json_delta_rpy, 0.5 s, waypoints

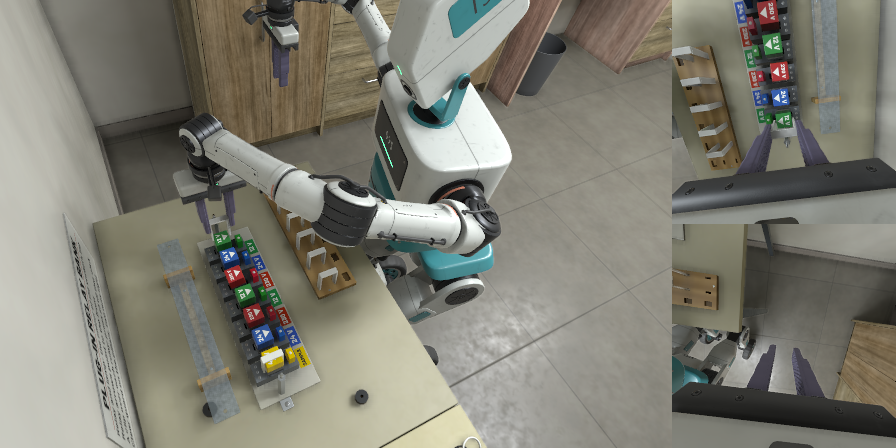R 334 -390 192, 0 0 -100, 25 -97 0, 31. L 533 57 142, 0 0 -100, 97 26 0, 43. Base. Camera 478 678 952, -20 -57 -80, -97 21 10

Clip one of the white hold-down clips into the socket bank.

{"right": {"position": {"x": 0.0, "y": -0.1, "z": 0.1}}, "left": {"position": {"x": 0.0, "y": -0.4, "z": -23.5}, "rotation": {"roll": 0.0, "pitch": 0.1, "yaw": 0.0}, "grip": 0.26}, "base": {"forward": 0.1, "left": 0.0, "turn_left": 0.0}}
